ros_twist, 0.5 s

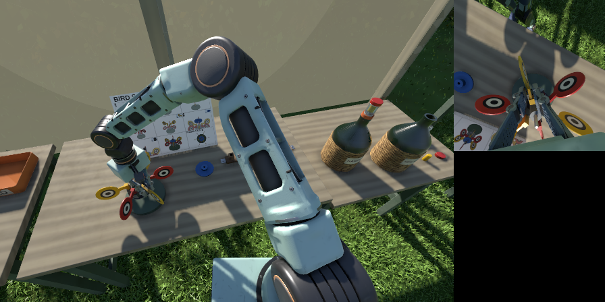R 355 422 124, -3 -3 -100, -82 57 1, 18. Base. Camera -4 134 772, 63 0 -77, -1 -100 0

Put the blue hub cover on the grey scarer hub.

twist: {linear: {x: 0.020, y: -0.022, z: 0.126}, angular: {x: 0.00, y: -0.01, z: -0.15}}
gripper: {position: 0.018}
cmd_vel: {linear: {x: 0.000, y: 0.000}, angular: {z: 0.000}}
